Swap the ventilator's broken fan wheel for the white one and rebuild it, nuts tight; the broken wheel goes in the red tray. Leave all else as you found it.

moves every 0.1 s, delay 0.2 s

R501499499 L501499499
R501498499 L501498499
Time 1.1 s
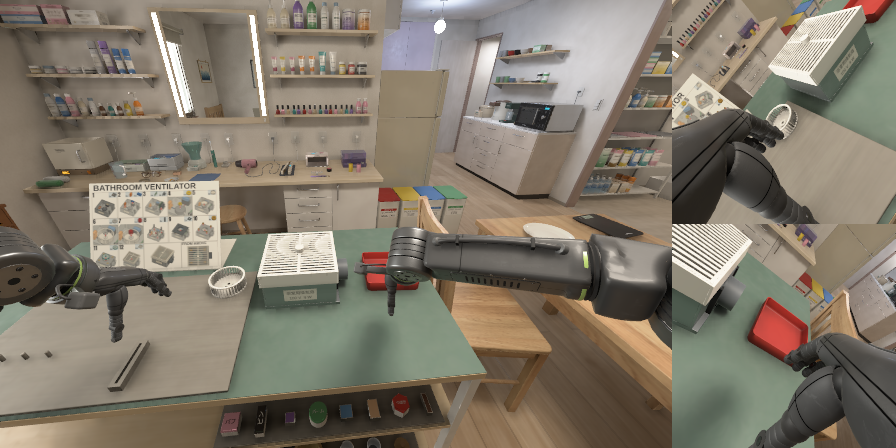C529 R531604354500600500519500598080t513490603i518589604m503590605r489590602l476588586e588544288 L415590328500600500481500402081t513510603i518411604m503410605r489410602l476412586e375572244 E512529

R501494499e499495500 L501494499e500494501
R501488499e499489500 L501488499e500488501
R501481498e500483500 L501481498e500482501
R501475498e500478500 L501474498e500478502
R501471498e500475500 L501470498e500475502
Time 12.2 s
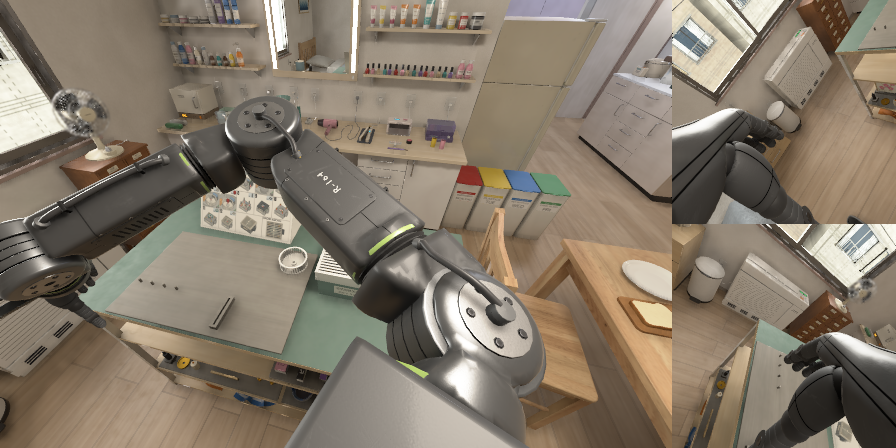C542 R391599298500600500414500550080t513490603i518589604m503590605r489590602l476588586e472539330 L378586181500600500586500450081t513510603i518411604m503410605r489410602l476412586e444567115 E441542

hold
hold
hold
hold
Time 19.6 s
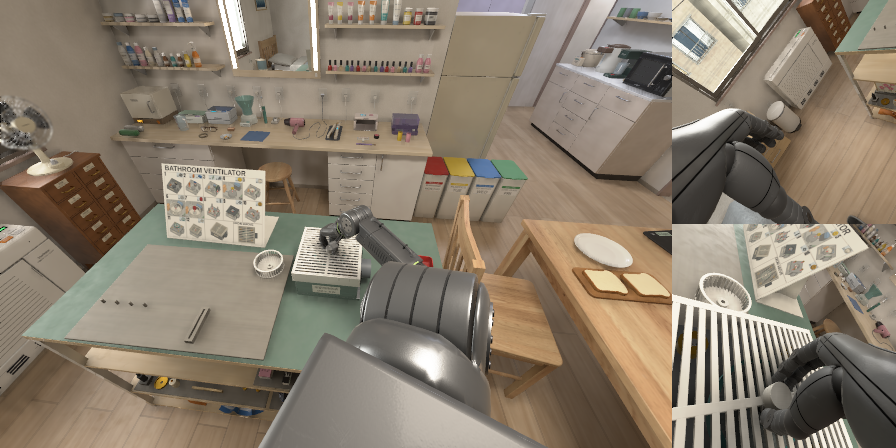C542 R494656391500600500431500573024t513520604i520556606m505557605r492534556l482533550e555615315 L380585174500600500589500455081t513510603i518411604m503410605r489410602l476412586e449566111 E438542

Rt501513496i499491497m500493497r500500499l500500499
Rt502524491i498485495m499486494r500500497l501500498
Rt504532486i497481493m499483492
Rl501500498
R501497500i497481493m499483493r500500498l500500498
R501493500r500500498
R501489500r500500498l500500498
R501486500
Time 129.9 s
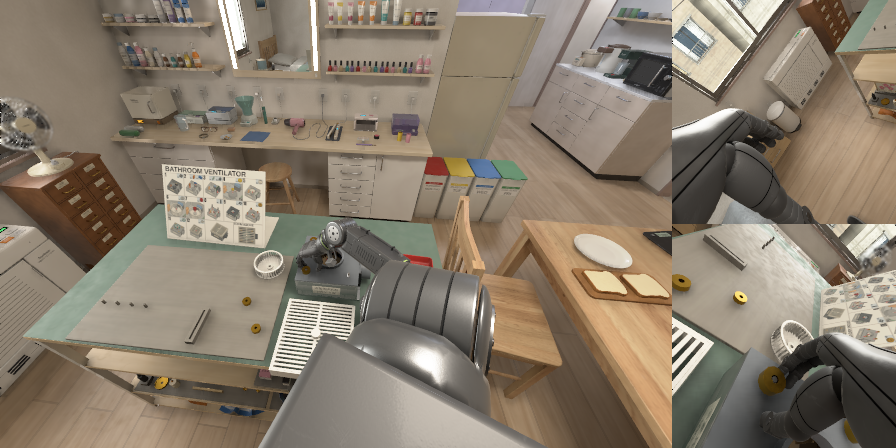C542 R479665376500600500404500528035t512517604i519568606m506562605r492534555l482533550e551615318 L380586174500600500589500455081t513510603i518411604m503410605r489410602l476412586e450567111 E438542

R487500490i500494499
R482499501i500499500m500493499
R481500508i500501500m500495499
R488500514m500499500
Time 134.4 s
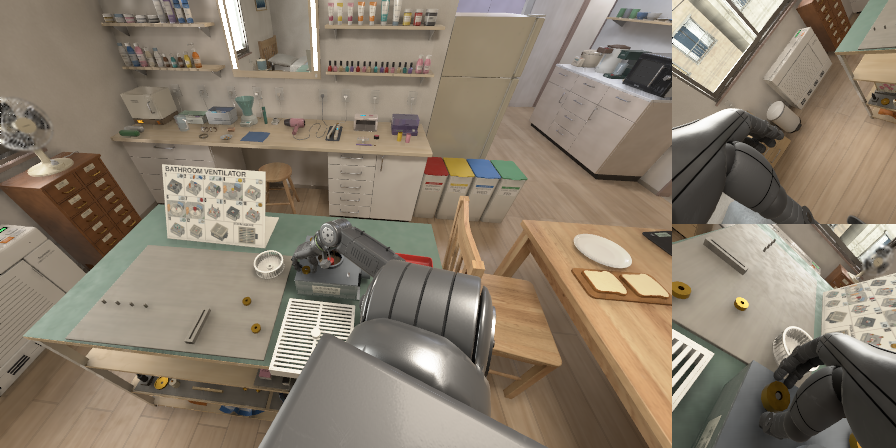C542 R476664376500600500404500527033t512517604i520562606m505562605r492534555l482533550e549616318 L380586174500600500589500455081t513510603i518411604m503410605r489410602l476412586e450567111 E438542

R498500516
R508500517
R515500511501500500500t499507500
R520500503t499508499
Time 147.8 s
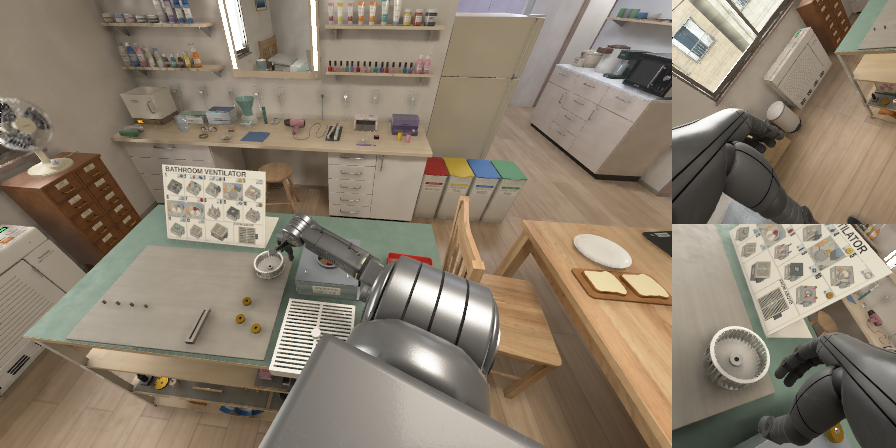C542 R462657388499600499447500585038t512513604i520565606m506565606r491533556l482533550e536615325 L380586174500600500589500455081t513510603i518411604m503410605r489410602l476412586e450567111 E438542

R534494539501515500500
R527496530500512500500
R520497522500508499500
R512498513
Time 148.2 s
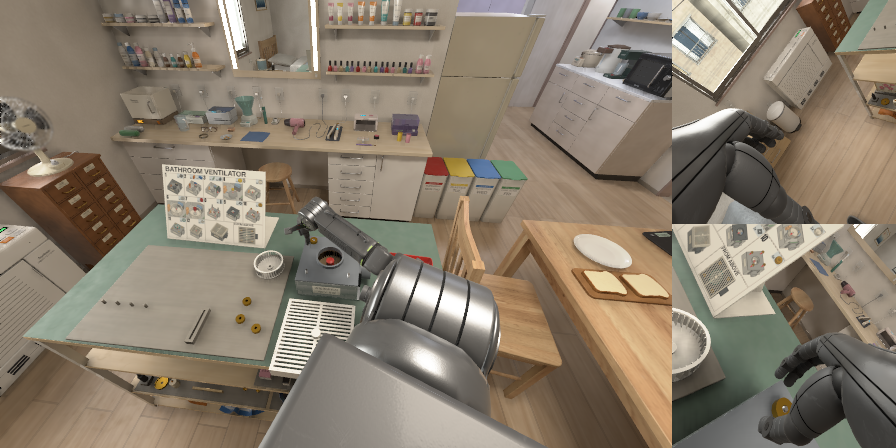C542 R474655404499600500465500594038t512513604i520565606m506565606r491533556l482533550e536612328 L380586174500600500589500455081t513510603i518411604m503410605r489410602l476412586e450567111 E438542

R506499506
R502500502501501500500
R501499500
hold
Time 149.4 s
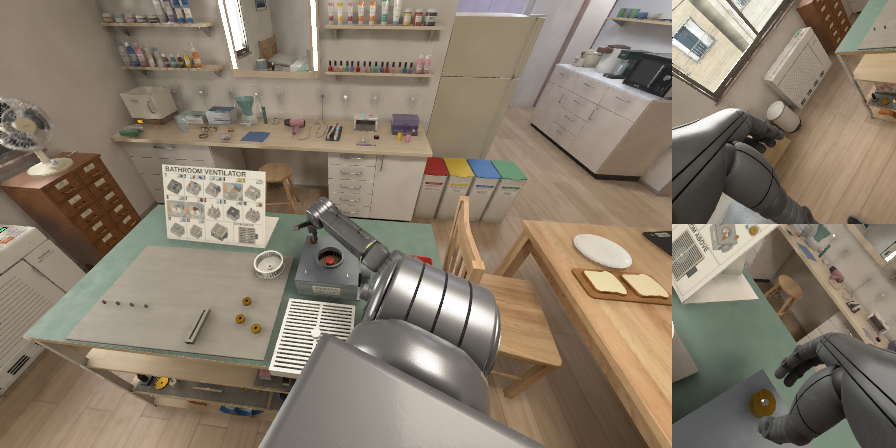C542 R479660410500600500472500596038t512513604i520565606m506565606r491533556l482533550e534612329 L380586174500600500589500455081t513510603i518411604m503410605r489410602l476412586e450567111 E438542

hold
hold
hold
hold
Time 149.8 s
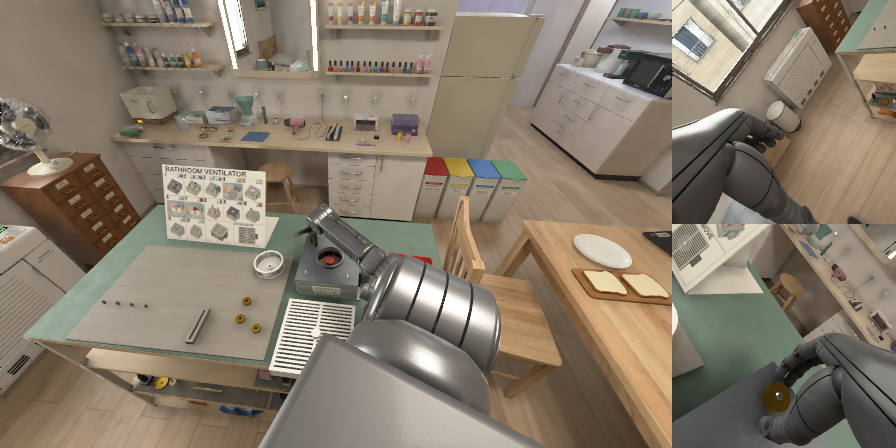C542 R479666410500600500472500596038t512513604i520565606m506565606r491533556l482533550e533613328 L380586174500600500589500455081t513510603i518411604m503410605r489410602l476412586e450567111 E438542

R496499505t501501500i500499499m499499499
R493499510t501509499i500495499m499495499r500500499
R502499513t501502500i500498500m500498500r501500500
R514499511t501506500i500497500m500497500
R519499503t501519497i499494499m500494498r500500498l501500498
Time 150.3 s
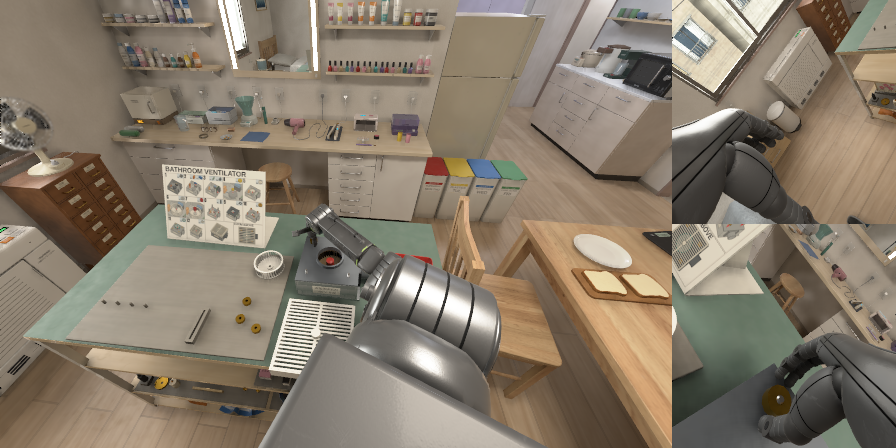C542 R478666411500600500472500596035t512515604i520563605m505563605r491533555l482533550e531613329 L380586174500600500589500455081t513510603i518411604m503410605r489410602l476412586e450567111 E438542

R519499493500500500500t501530492i499489497m500489496
R514499485t500526493i499492498m500492497r500500497
R508499481t499494501i501506501m500507502r500500502l500500502
R496499484t499483504i501510503r500500502l500500502
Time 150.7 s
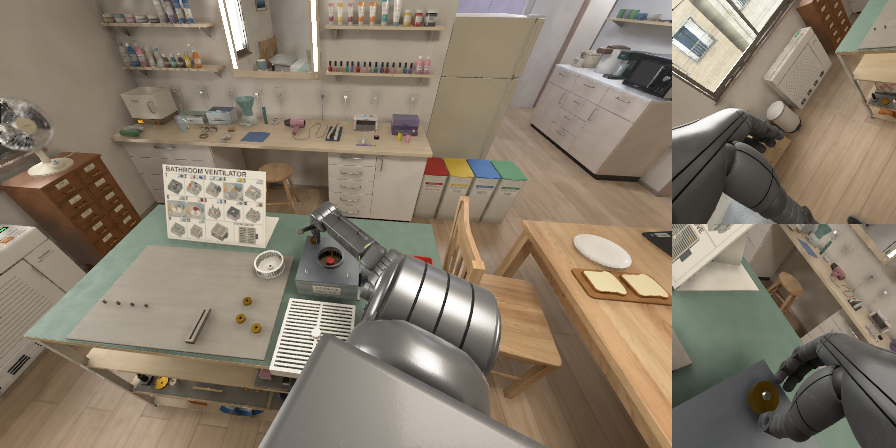C542 R483666412500600500472500596014t513527602i519554603m505554602r492533554l482533548e535612329 L380587174500600500589500454081t513510603i518411604m503410605r489410602l476412586e450567111 E438542

R485500487i501508502m500508503
R477500489t500493501i501503501
R475500490t500499500i502498500
R480500497i501495500
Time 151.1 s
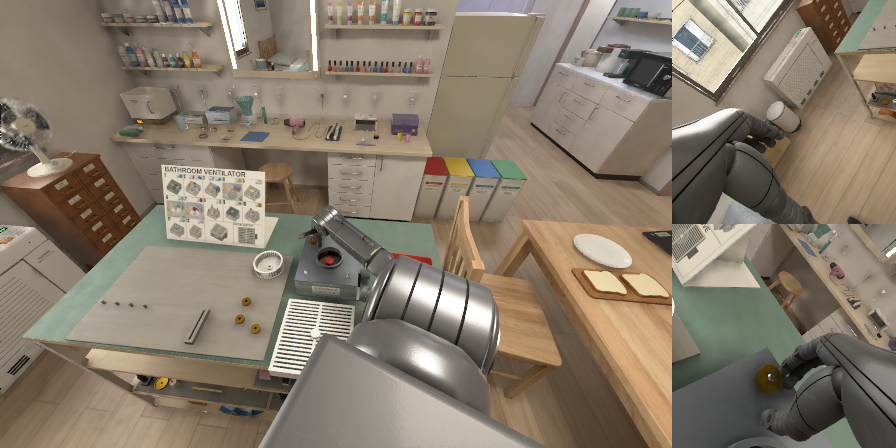C542 R482665407500600500472499596034t512517605i519567606m505562605r492533555l482533550e536614327 L380586174500600500589500455081t513510603i518411604m503410605r489410602l476412586e449567111 E438542

R485500506i500496499
R492499515m501493498
R498498520
R507499517m500499500
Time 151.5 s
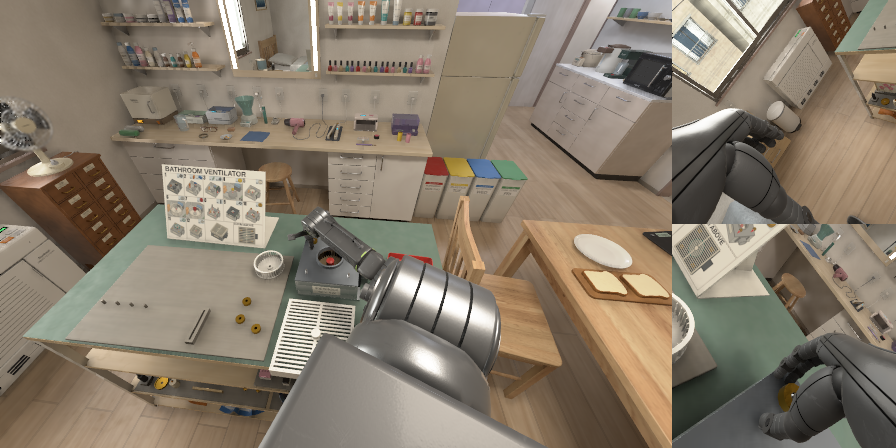C542 R476666407500600500472500596034t512516605i520563606m505563606r492533555l482533550e530614328 L380587174500600500589500455081t513510603i518411604m503410605r489410602l476412586e450567111 E438542

R515499511m500501501
R520499508
R522499506t497502500m500501500
R521500500t494505499
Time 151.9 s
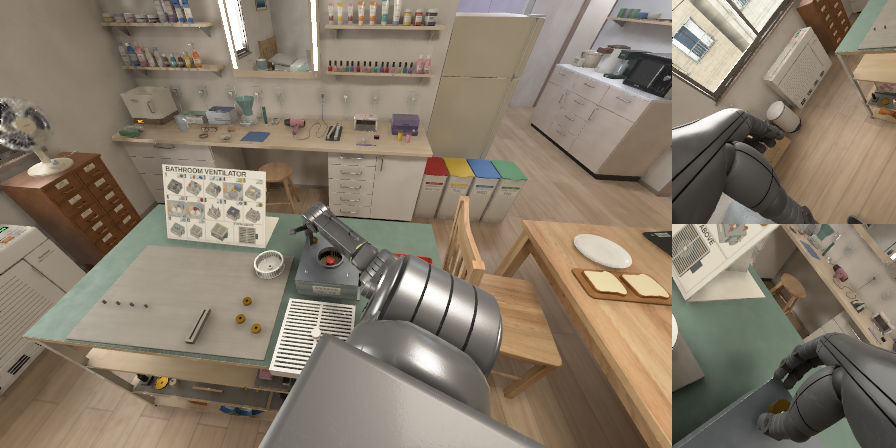C542 R476666412500600500472500596035t515514605i520562605m505561605r492533555l482533550e529612330 L380586174500600500589500455081t513510603i518411604m503410605r489410602l476412586e450567111 E438542

R518500492t493508499
R513500484t495508499
R507500480t499502500
R497499483t501499500
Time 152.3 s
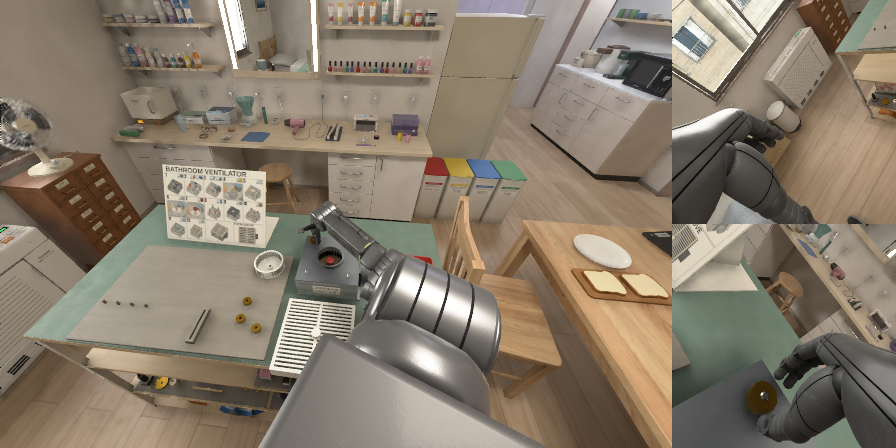C542 R483665413500600500472500596034t512516604i520562605m506562605r492533555l482533550e533612330 L380586174500600500589500455081t513510603i518411604m503410605r489410602l476412586e450567111 E438542

R486499487t502498500
R478499490i500497500
R475500491i500493500
R479500498i500491500
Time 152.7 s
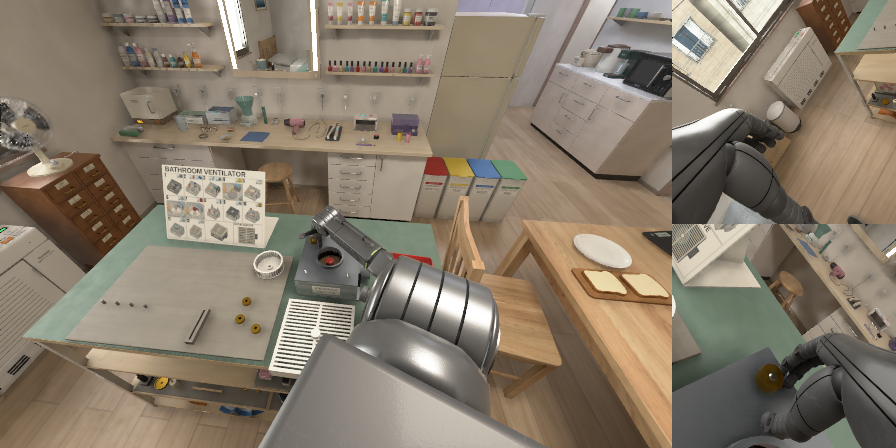C542 R482665407500600500472500596036t512517604i520568606m506562605r492533555l482533550e535614326 L380586174500600500589500455081t513510603i518411604m503410605r489410602l476412586e449567111 E438542

R485499506i500493499m501494499
R492498515i500499500m500493499
R498498520i500502500
R506499517m499500500
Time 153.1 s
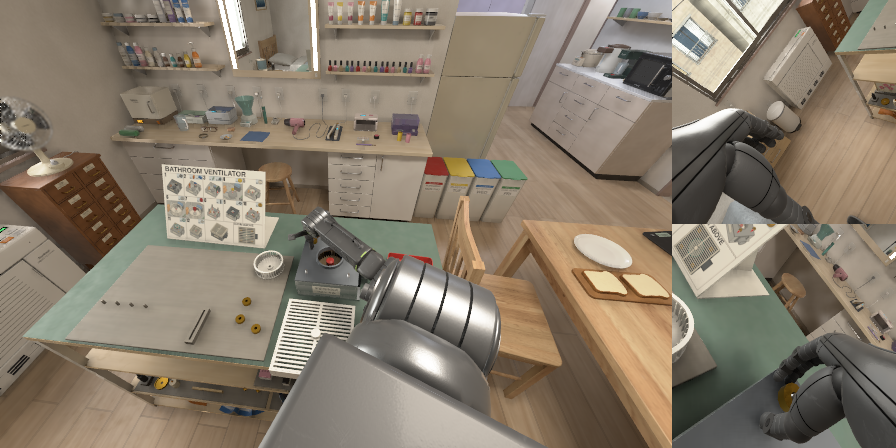C542 R476666407500600500472500596032t512516604i520559605m506563605r492533555l482533550e530614328 L380587174500600500589500455081t513510603i518411604m503410605r489410602l476412586e450567111 E438542

R514500511m500501500
R520499508
R523499506
R522499500t493504500
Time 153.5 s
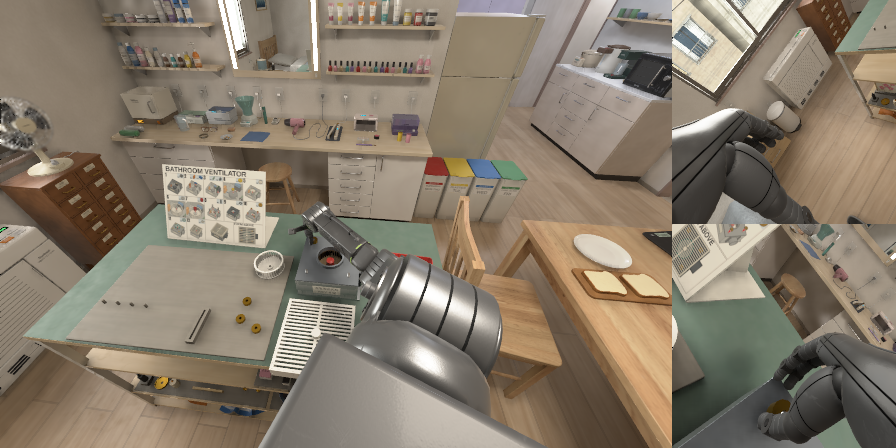C542 R476665412500600500472500596034t515514604i520562605m505562605r492533555l482533550e529612330 L380586174500600500589500455081t513510603i518411604m503410605r489410602l476412586e450567111 E438542

R518500492t492508500
R512501484t495508500
R507500480t500502500
R496499483t502499500
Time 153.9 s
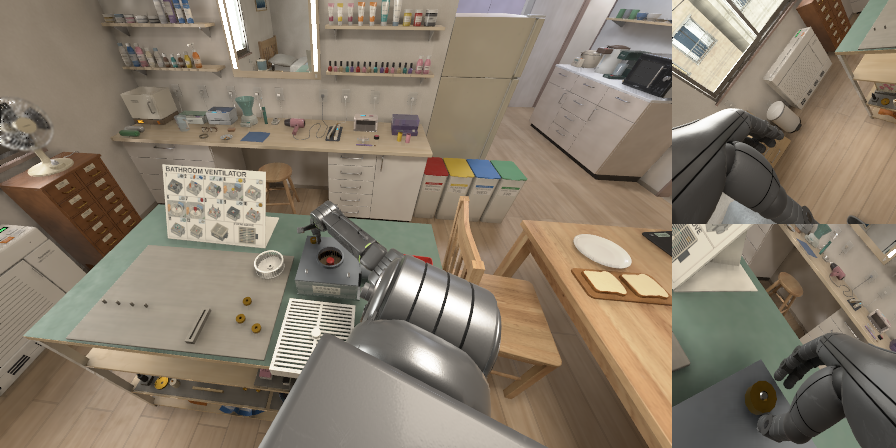C542 R483665413500600500472500596034t512515605i520562605m505562605r492533555l482533550e533612330 L380586174500600500589500455081t513510603i518411604m503410605r489410602l476412586e450567111 E438542

R486499488
R478499490
R475500491i501494499
R479500497i501492499
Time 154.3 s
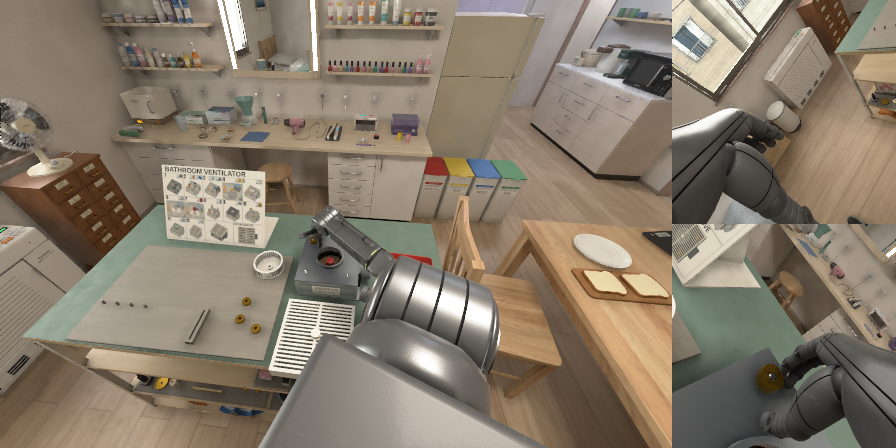C542 R482665407500600500472500596035t512517605i519568606m505562605r492533555l482533550e535614326 L380586174500600500589500455081t513510603i518411604m503410605r489410602l476412586e449567111 E438542

R487499505i500494499
R501498510i500499500m501493499
R513498511i500501501
R514499507i500502501m500499500
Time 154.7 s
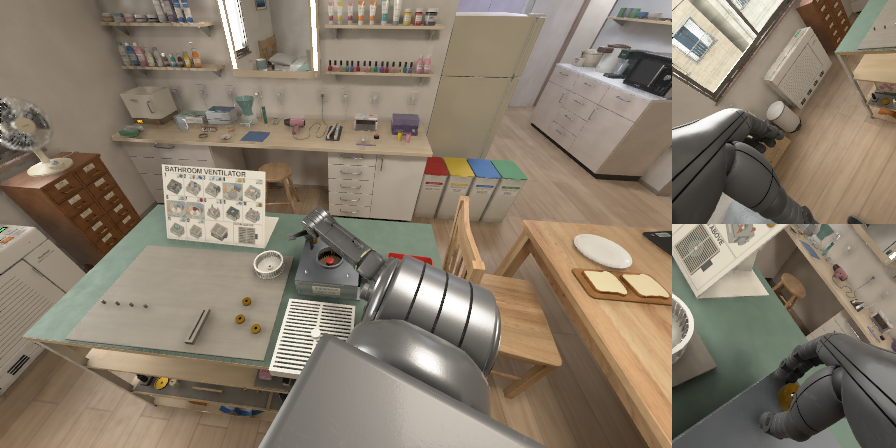C542 R476665407500600500472500596032t512517605i520560605m505563605r492533555l482533550e531614328 L380587174500600500589500455081t513510603i518411604m503410605r489410602l476412586e450567111 E438542

R510500504m500501500
hold
hold
hold
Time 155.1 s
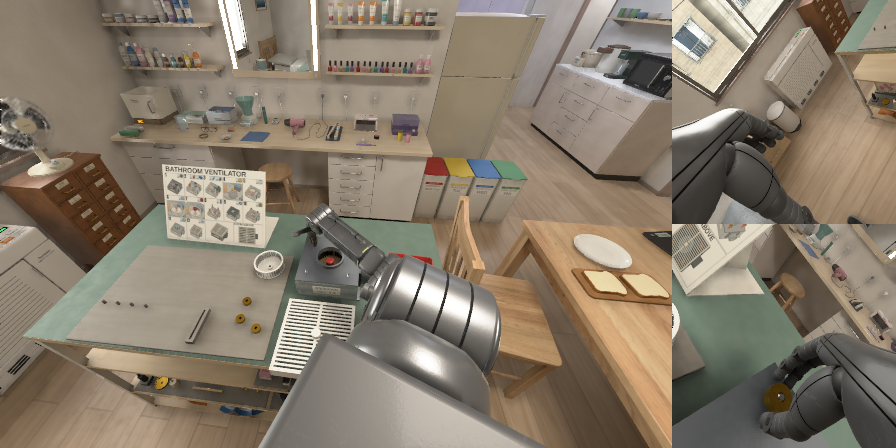C542 R479665409500600500472500596032t512517605i520562606m506561605r492533555l482533550e532613328 L380586174500600500589500455081t513510603i518411604m503410605r489410602l476412586e450567111 E438542

hold
hold
R497499504
R494499509
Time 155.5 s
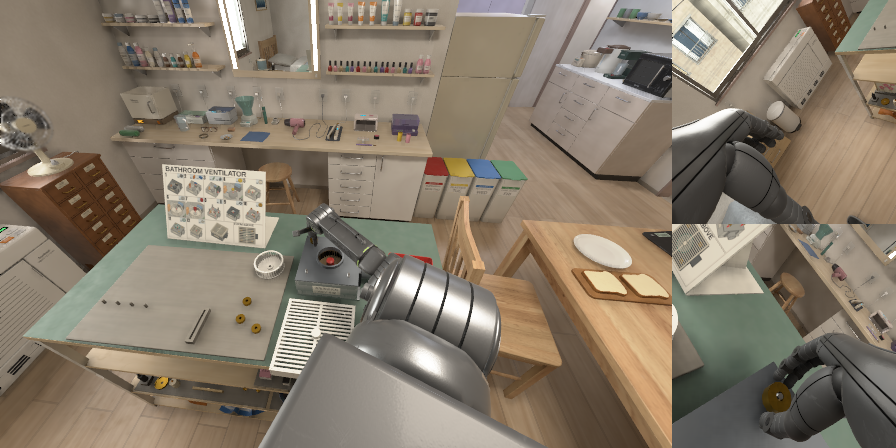C542 R479665410500600500472500596032t512517605i520562606m506562605r492533555l482533550e532613328 L380586174500600500589500455081t513510603i518411604m503410605r489410602l476412586e450567111 E438542

R502499513
R513499511
R519499503
R519500493t499507499
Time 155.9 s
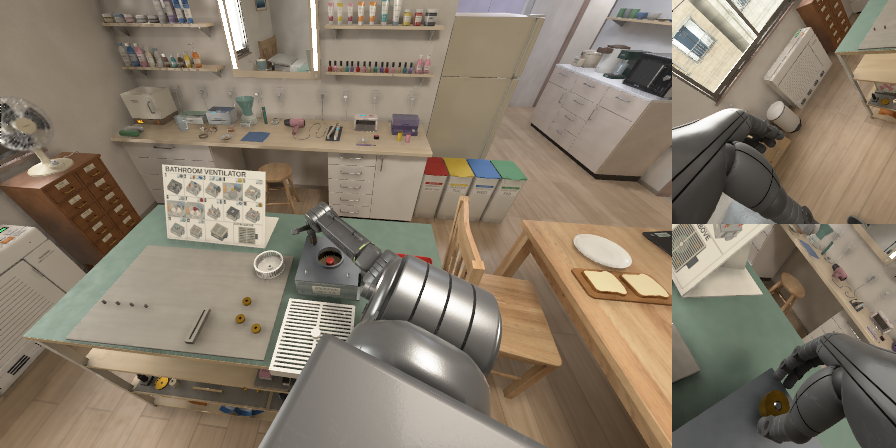C542 R479665413500600500472500596038t514511605i520562606m506562605r492533555l482533550e530612331 L380587174500600500589500455081t513510603i518411604m503410605r489410602l476412586e450567111 E438542

R514500485t499508499
R509500480t500502500
R497499483
R486499488
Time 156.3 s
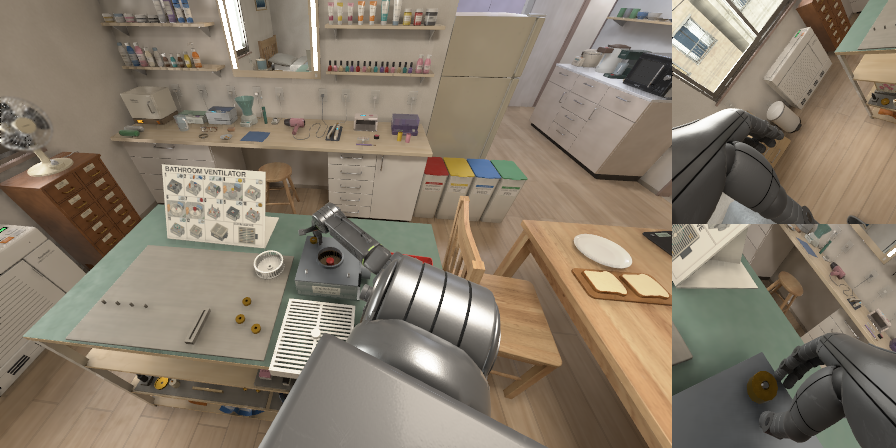C542 R484665409500600500472500596031t513518604i520562606m506562605r492533555l482533550e536613327 L380586174500600500589500455081t513510603i518411604m503410605r489410602l476412586e450567111 E438542

R478499490t500499500
R474499491i501494499
R479500497i501492499m500499500
R485499506i500494499
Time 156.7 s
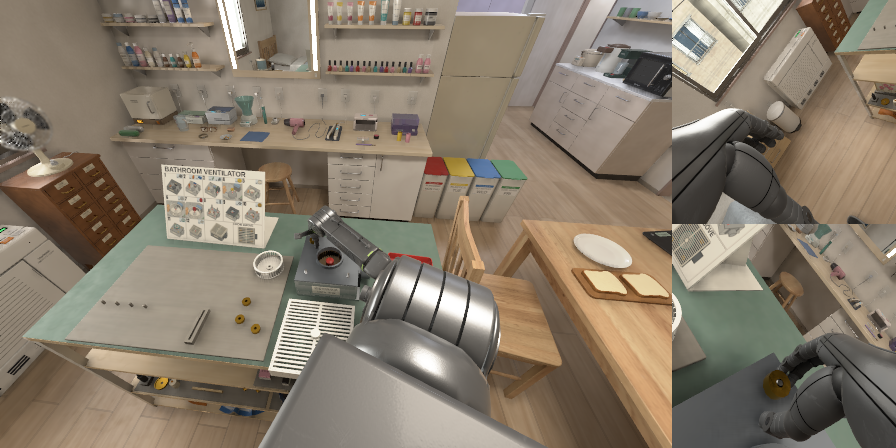C542 R480665406500600500472500596037t513517605i520567606m505565606r492533555l482533550e535614326 L380586174500600500589500455081t513510603i518411604m503410605r489410602l476412586e449567111 E438542

R492499515i500499500m500493499
R498498520500500500500i500501500
R506499517i500502500m500499500
R515500511m500501500
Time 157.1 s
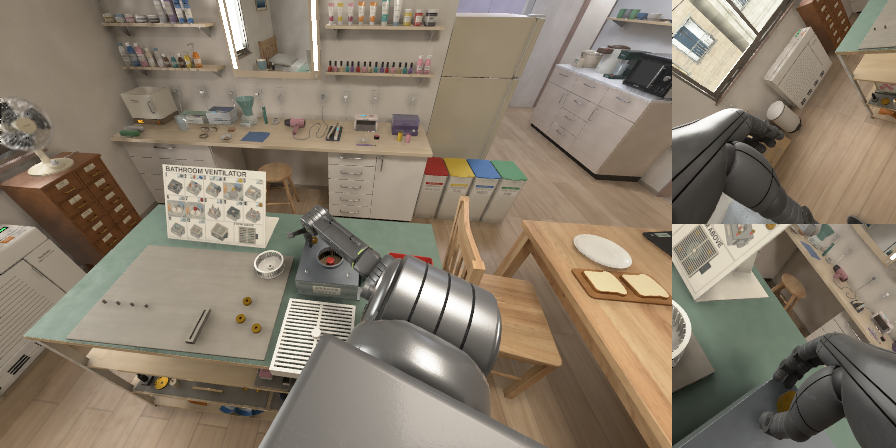C542 R475665410500600500472500596031t513517604i520561605m505561605r492533555l482533550e529613329 L380587174500600500589500455081t513510603i518411604m503410605r489410602l476412586e450567111 E438542

R520499508
R523499506
R521499500t493504499
R518500492t492508499
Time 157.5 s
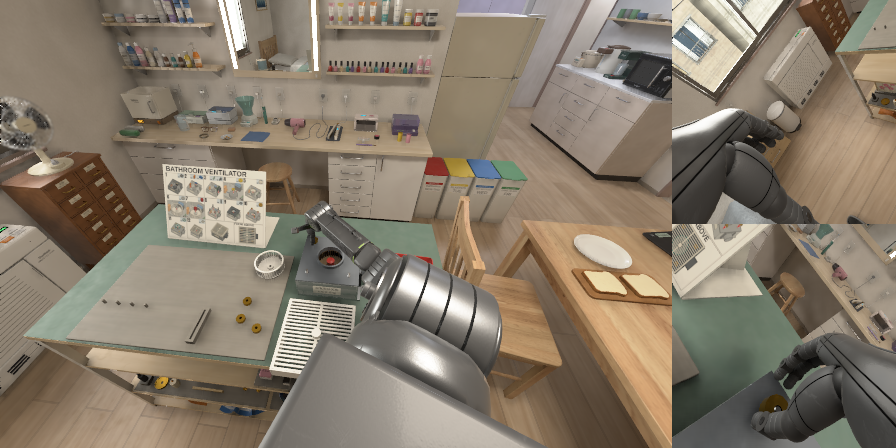C542 R479665413500600500472500596037t519512605i520562605m505562605r492533555l482533550e530612330 L381587174500600500589500455081t513510603i518411604m503410605r489410602l476412586e450567111 E438542

R512501484t494508499
R507500480t499502500e520505489
R496499483t502499500
R486499488
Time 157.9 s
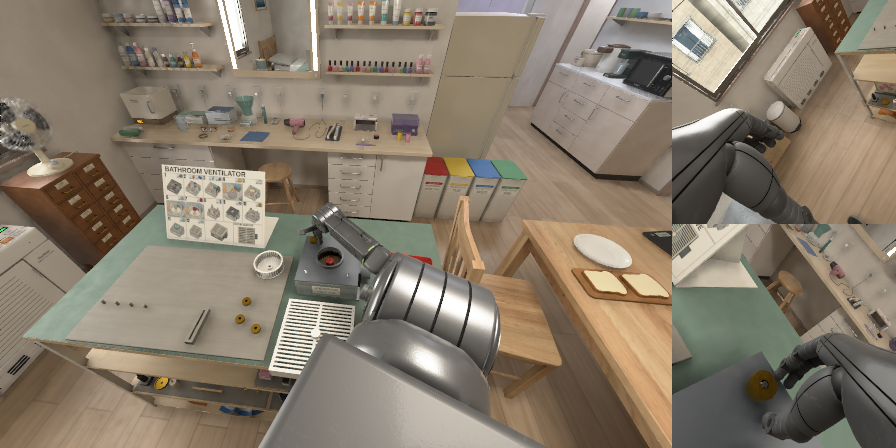C542 R484665409500600500472500596031t510518604i520562605m505562605r492533555l482533550e536613327 L380586174500600500589500455081t513510603i518411604m503410605r489410602l476412586e449567111 E438542

R478499490
R475499491i500494500
R479499497i500492500
R485499506i500493499
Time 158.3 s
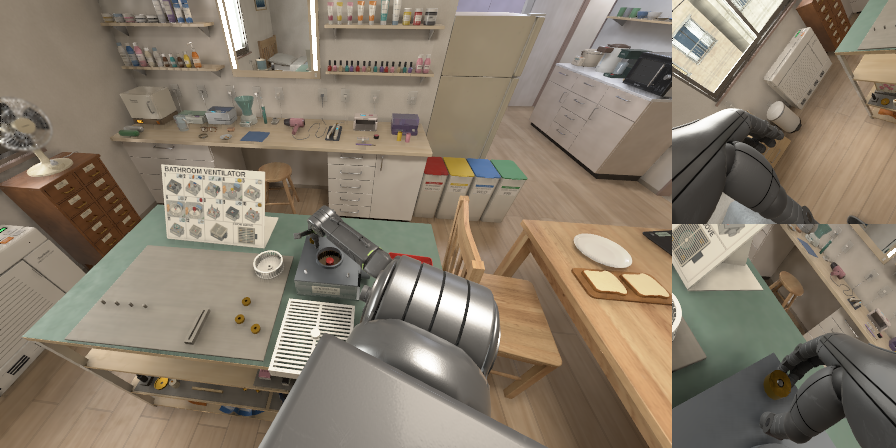C542 R479665406500600500472500596037t512517604i520565605m505567606r492533555l482533550e534614326 L380586174500600500589500455081t513510603i518411604m503410605r489410602l476412586e449567111 E438542

R492499515i500499500m501493499
R498499519
R506499517i500502500m500499500
R515500511m500501500
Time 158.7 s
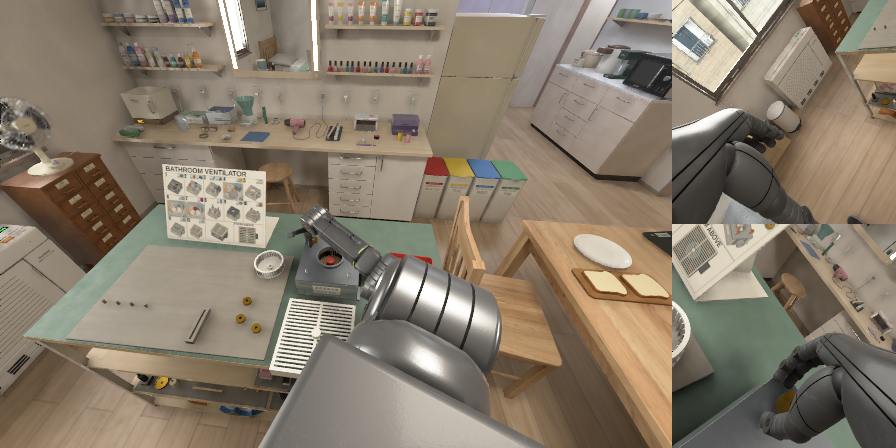C542 R475665409500600500472500596031t513517604i520560605m506561605r492533555l482533550e531614329 L380586174500600500589500455081t513510603i518411604m503410605r489410602l476412586e450567111 E438542

R520499508i500501500
R522499506t497502500
R521499500t493504500
R518500492t492508500
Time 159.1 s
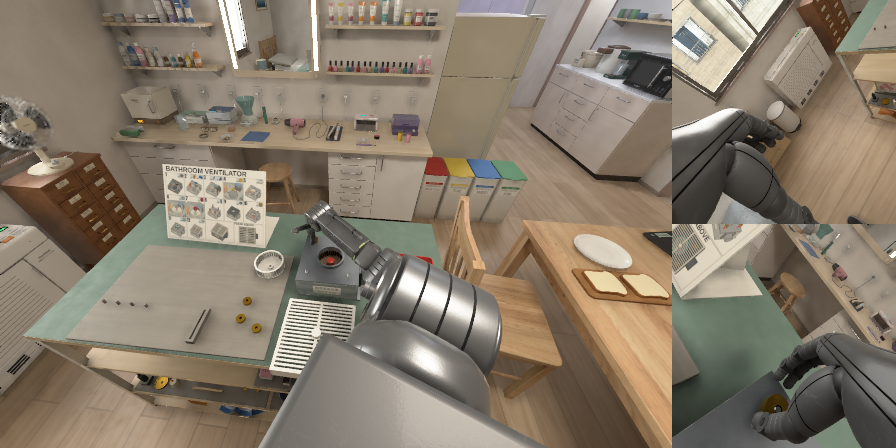C542 R480665413500600500472500596038t518511605i520562605m506562605r492533555l482533550e531612331 L381587174500600500589500455081t513510603i518411604m503410605r489410602l476412586e450567112 E438542

R513500485t495508500
R507500481t500502500
R497499483t502499500
R486499487
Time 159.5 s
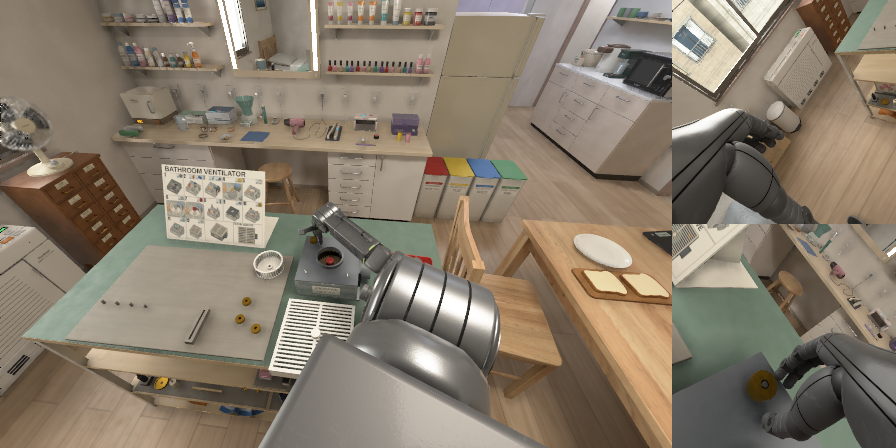C542 R484665410500600500472500596031t510518605i520562605m506562605r492533555l482533550e535612329 L380586174500600500589500455081t513510603i518411604m503410605r489410602l476412586e449567111 E438542

R478500489
R474500491i501494500
R479500498i501492499m500499500
R486499505i500493499m500495499
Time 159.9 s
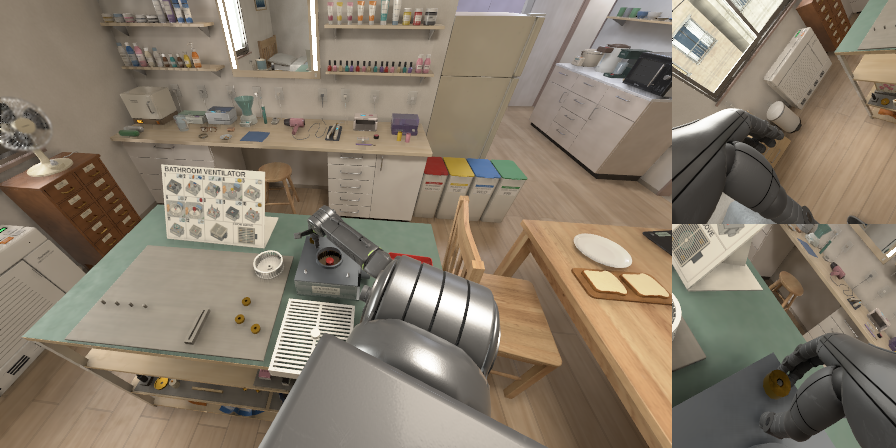C542 R479665406500600500472500596037t512517605i520566606m505567606r492533555l482533550e534614326 L380586174500600500589500455081t513510603i518411604m503410605r489410602l476412586e449567111 E438542

R501498510i500499500m500493499
R513498510i500501500
R515499507m500499500
Ri500501500m500501500
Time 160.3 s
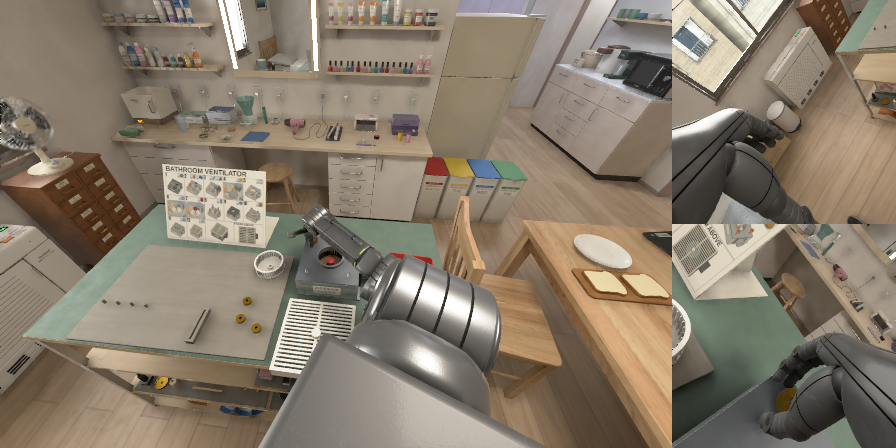C542 R477665409500600500472500596031t512517605i520561605m505561605r492533555l482533550e532613329 L380586174500600500589500455081t513510603i518411604m503410605r489410602l476412586e450567111 E438542

hold
hold
hold
hold
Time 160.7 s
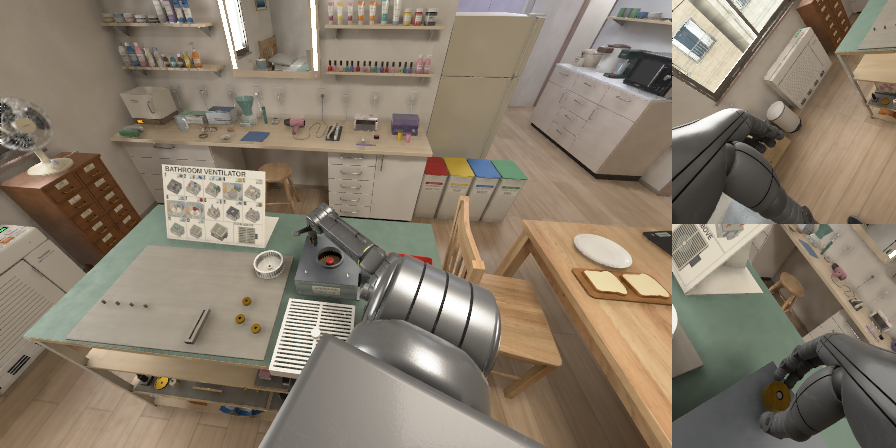C542 R479665409500600500472500596032t512517605i520562605m505562605r492533555l482533550e533613329 L380586174500600500589500455081t513510603i518411604m503410605r489410602l476412586e449567111 E438542

hold
R497500505
R494500510
R502500513
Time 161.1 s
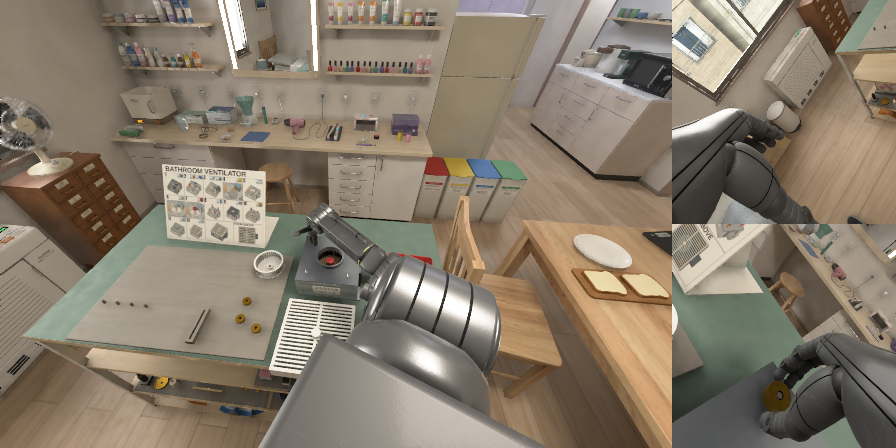C542 R479665410500600500472500596032t512517605i520562605m505562605r492533555l482533550e532613329 L380586174500600500589500455081t513510603i518411604m503410605r489410602l476412586e450567111 E438542

R513499512
R519499503
R519499493t498507499
R514500484t499508499
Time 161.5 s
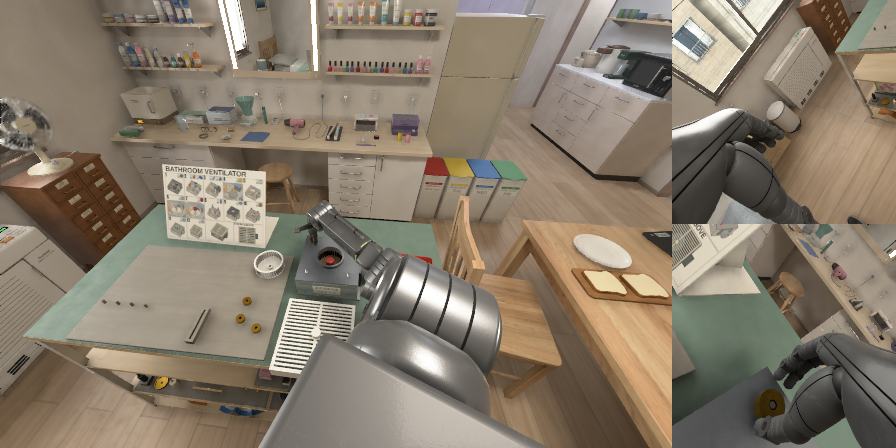C542 R481665413500600500472500596038t514511605i520562605m505562605r492533555l482533550e532611331 L380587174500600500589500455081t513510603i518411604m503410605r489410602l476412586e450567112 E438542

R508500480t500502500
R497499483
R486499488
R478500490t500499500
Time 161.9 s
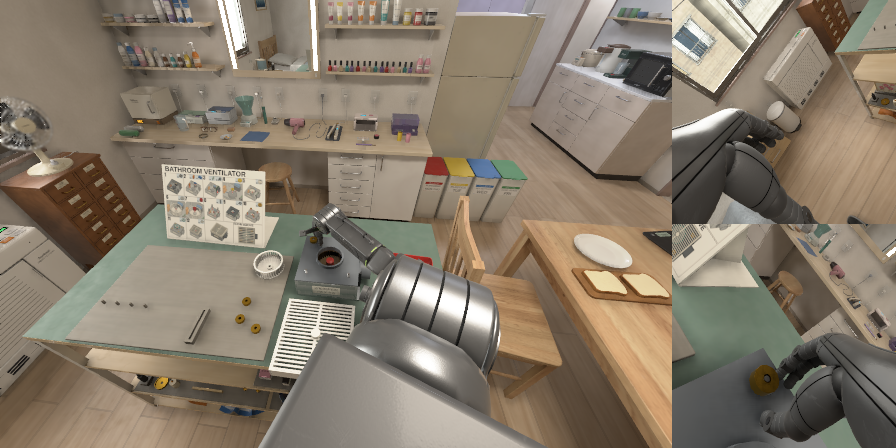C542 R484665409500600500472500596031t513518604i520562605m505562605r492533555l482533550e536613328 L380586174500600500589500455081t513510603i518411604m503410605r489410602l476412586e449567111 E438542

R474500491
R479499497i500492499
R485499506
R492499515i500499500m501494499
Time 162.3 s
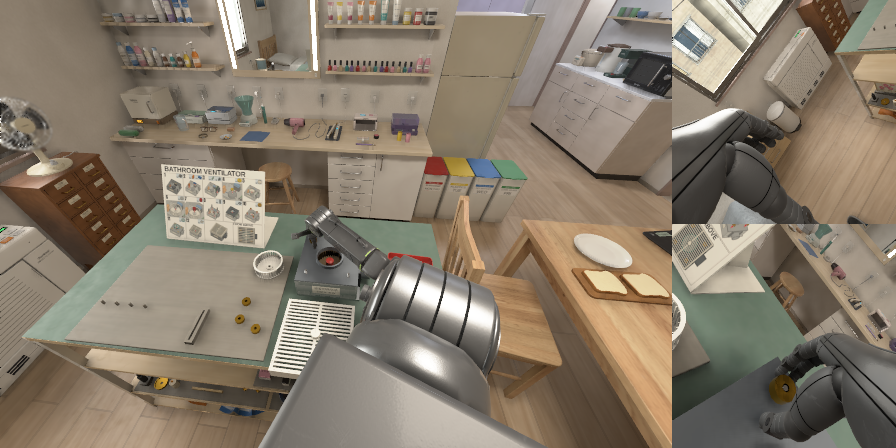C542 R477665406500600500472500596035t512517604i520562605m505567606r492533555l482533550e533615326 L380586174500600500589500455081t513510603i518411604m503410605r489410602l476412586e449567111 E438542

R498499520
R506499517i500502500m500499500
R514499511i500501500
R520499508m500501500
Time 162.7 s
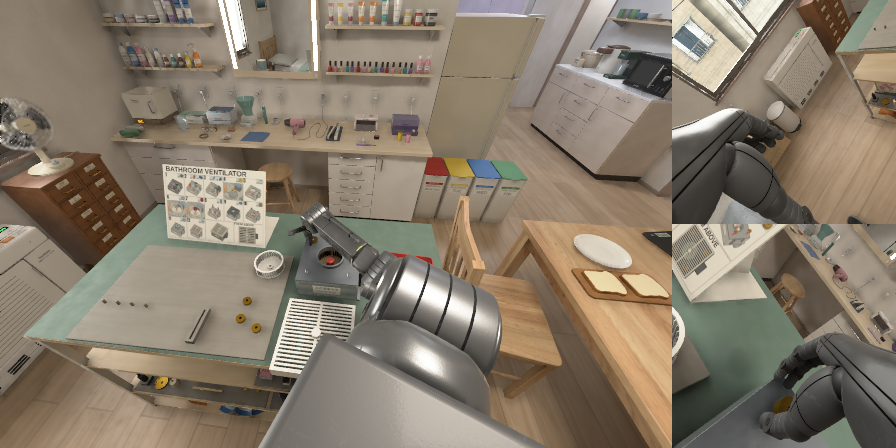C542 R475665411500600500472500596032t512517604i520561605m505561605r492533555l482533550e529613330 L380586174500600500589500455081t513510603i518411604m503410605r489410602l476412586e450567111 E438542

R523499506
R522499500t493505499
R518500492t492508499
R512500484t495508499
